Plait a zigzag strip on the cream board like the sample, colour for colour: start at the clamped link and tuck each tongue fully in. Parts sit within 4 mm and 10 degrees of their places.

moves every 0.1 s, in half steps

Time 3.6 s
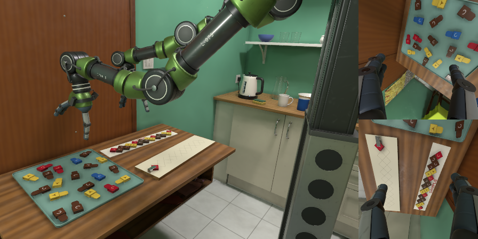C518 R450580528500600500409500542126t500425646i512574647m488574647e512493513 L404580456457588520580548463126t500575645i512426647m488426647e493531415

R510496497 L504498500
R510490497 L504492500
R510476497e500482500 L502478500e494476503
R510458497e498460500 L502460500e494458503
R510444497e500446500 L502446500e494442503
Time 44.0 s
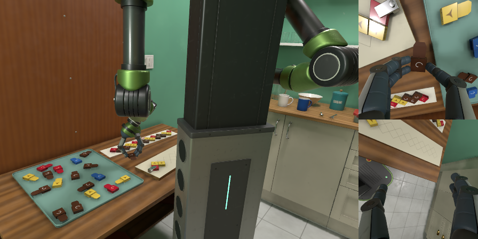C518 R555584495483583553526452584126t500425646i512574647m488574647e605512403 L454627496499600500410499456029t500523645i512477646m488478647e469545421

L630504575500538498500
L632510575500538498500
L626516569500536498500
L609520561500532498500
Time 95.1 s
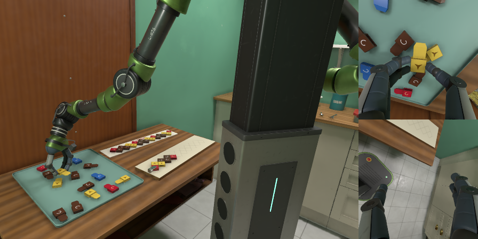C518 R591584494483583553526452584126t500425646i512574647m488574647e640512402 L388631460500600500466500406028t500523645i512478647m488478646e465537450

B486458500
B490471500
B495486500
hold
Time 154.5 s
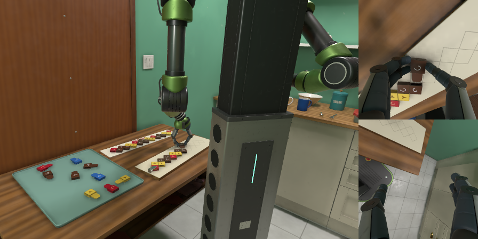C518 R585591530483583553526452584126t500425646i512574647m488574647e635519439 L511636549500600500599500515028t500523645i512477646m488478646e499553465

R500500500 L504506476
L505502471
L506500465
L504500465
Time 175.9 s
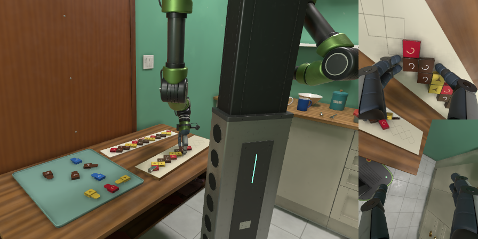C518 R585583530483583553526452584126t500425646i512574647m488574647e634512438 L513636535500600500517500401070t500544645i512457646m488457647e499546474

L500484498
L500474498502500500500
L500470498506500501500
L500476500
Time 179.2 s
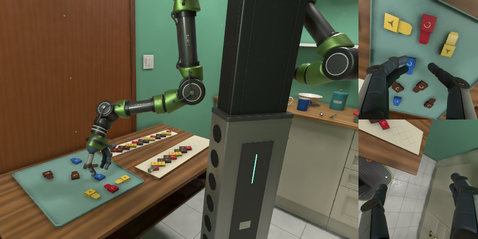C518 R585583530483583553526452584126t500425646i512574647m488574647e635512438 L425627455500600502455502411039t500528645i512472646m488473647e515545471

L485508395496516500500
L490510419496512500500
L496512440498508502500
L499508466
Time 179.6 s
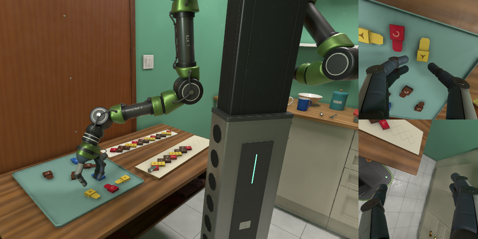C518 R585583530483583553526452584126t500425646i512574647m488574647e635512438 L423629440500600500448501415039t500528645i512472646m488473647e512545474

L500504484
hold
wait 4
L500500502
hold
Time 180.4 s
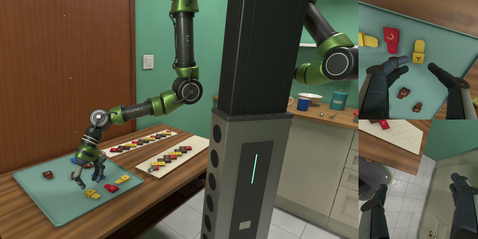C518 R585583530483583553526452584126t500425646i512574647m488574647e635512438 L423629438500600500448500415039t500528645i512472646m488473647e511545474

hold
hold
L500520502
L500540502
L498552502
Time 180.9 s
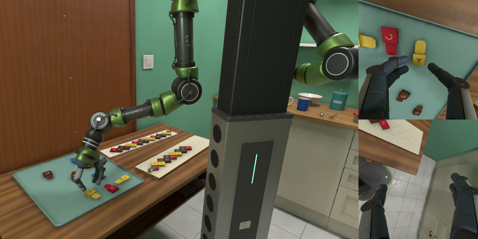C518 R585583530483583553526452584126t500425646i512574647m488574647e635512438 L423633438500600500448500415039t500528645i512472646m488473647e510545474

L498548500
L498536500t500497500i500502500m500503500
L500524500t500499500m500501500
Lt500497500m500502500
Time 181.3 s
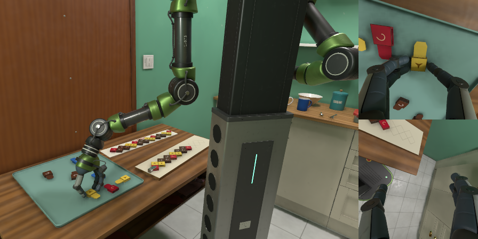C518 R585583530483583553526452584126t500425646i512574647m488574647e635512438 L423639438500600500448500415036t500527645i512473646m488474647e507546473

Lt500500501m500499500
hold
Lt500496500i500504500m500505500
L502502500t500495500m500505500
Li500504500
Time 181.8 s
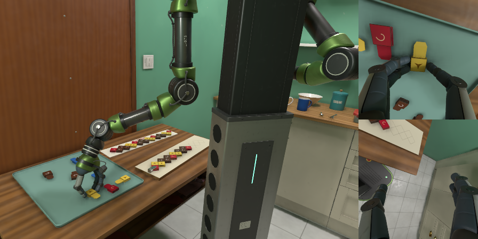C518 R585583530483583553526452584126t500425646i512574647m488574647e635512438 L423639438500600500448500415031t500524646i512476646m488477647e507546473

Lt500499500i500499500m500501500
L502502502t500496498i500502499m500503499
Lt500495498i500503499m500504499
Lt500494498i500504499
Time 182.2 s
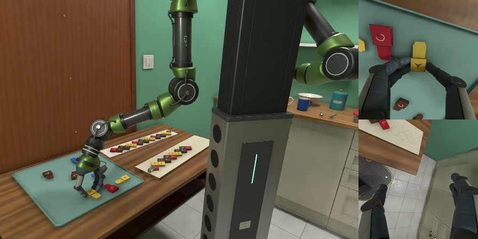C518 R585583530483583553526452584126t500425646i512574647m488574647e635512438 L423639438500600500448500415029t500523645i512477646m488478646e507546473

Lm500504499
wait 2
L500486500
L500470504
L498452522500504500500
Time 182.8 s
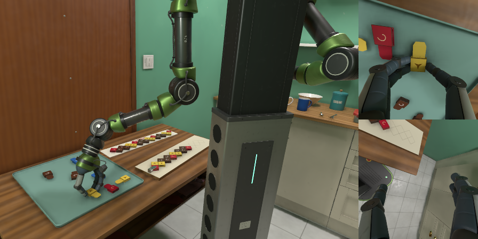C518 R585583530483583553526452584126t500425646i512574647m488574647e635512438 L423638438500600500448500415029t500523645i512477646m488478646e508546474

L499442548500508500500
L501446588500516498500
L504454618500520500500
L512470637500522500500
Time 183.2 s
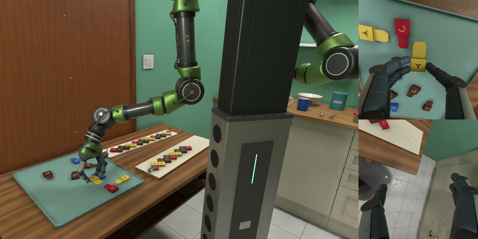C518 R585583530483583553526451584126t500425646i512574647m488574647e635512438 L423629450500600500442500419029t500523645i512477646m488478646e514545473

L519482641500522500500
L526492638502522500500
L530498634502522500500
L538500631502522500500
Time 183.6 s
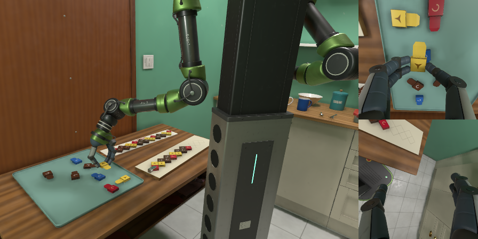C518 R585583530483583553526452584126t500425646i512574647m488574647e635512438 L427627472500600499432499427029t500523645i512477646m488478646e518544466

L541502628502522500500
L549502626502520498500
L555502623502520498500
L561500622502520498500
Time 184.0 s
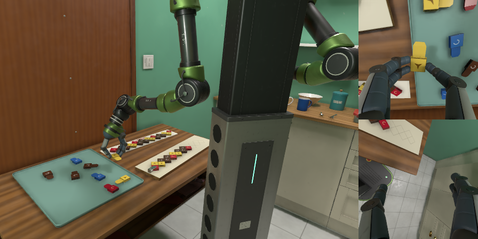C518 R585583530483583553526452584126t500425646i512574647m488574647e635512438 L434627493500600499424499435029t500523645i512477646m488478646e515544460

L567500620502520500500
L573500619502520500500
L580502616502520498500
L589502618502522498500
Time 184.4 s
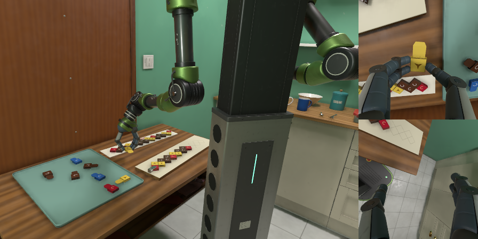C518 R585583530483583553526452584126t500425646i512574647m488574647e635512438 L445627512499600499417499444029t500523645i512477646m488478646e509545457

L596502617502522498500
L606500614502522498500
L614500613502522498500
L626500610502524498500
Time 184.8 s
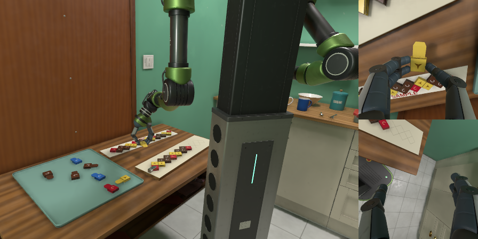C518 R585583530483583553526452584126t500425646i512574647m488574647e635512438 L462627531499600499411499455029t500523645i512477646m488478646e502546461

L636500607500526498500
L645500598500526498500
L652502591500526498500
L657504580502526498500
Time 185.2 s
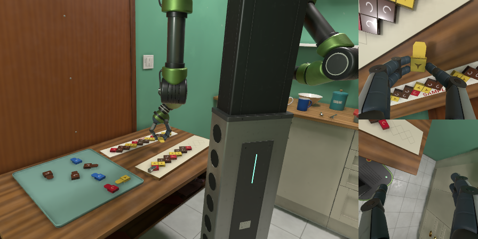C518 R585583530483583553526452584126t500425646i512574647m488574647e635512438 L481627546499600499406499467029t500523645i512477646m488478646e498546471

L658508570502526498500
L648514555500524498500
L629522543500522498500
L597526528500516496500
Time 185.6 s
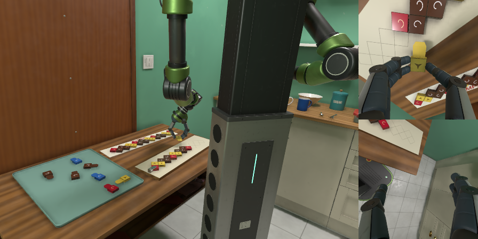C518 R585583530483583553526452584126t500425646i512574647m488574647e635512438 L506628557499600500402499480029t500523645i512477646m488478646e502545484

L566526515500510496500
L533518507
L514510503
hold
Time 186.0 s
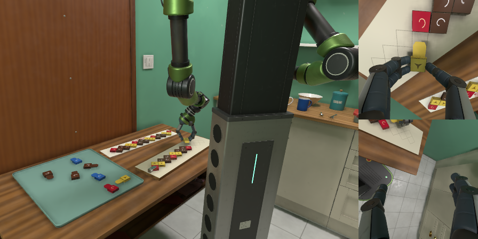C518 R585584530483583553526452584126t500425646i512574647m488574647e635512438 L517632560500600499401500486029t500523645i512477646m488478646e505544489

L500500500502502500500
hold
hold
L500500498500500500500
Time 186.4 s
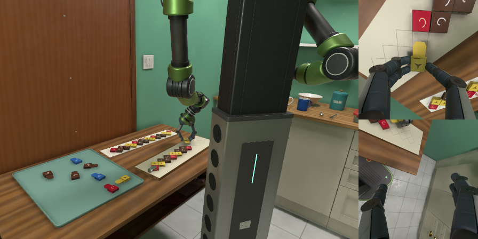C518 R585584530483583553526452584126t500425646i512574647m488574647e635512438 L517633560500600500401500487029t500523645i512477646m488478646e505544488

hold
L500502498
L499512494502500500500
L501522488504500500500
L500524484
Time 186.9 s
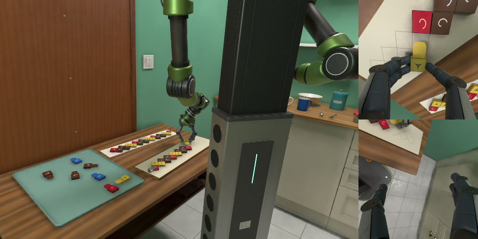C518 R585584530483583553526452584126t500425646i512574647m488574647e635512438 L517635559500600501401500487029t500523645i512477646m488478646e505544488

L502518482
L502510482
L504504478
L503500472
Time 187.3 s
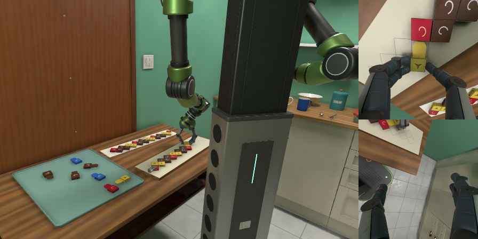C518 R585584530483583553526452584126t500425646i512574647m488574647e635512438 L518636556500600502401500487029t500523645i512477646m488478646e505545486

L504500465
L504500463
L505500467
L503500474
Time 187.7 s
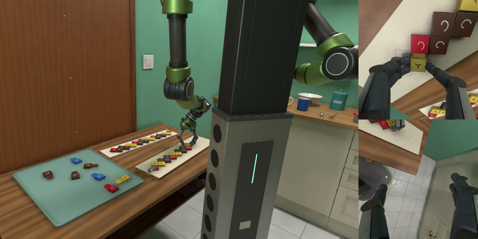C518 R585584530483583553526452584126t500425646i512574647m488574647e635512438 L519636551500600502401500487029t500523645i512477646m488478646e503546481

L502500482
L501500488
hold
hold
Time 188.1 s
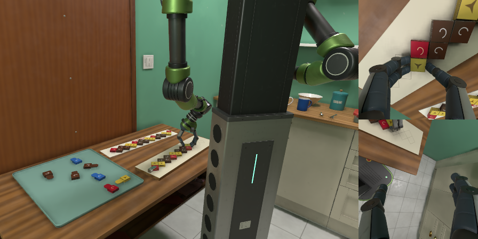C518 R585583530483583553526452584126t500425646i512574647m488574647e635512438 L519636549500600502401500487029t500523645i512477646m488478646e502546479

L500500500
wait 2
Lt500498500i500502500m500502500
Lt500499500i500500501m500501500
Lt500502500i500498500m500498500
Lt500503500i500497500m500497500
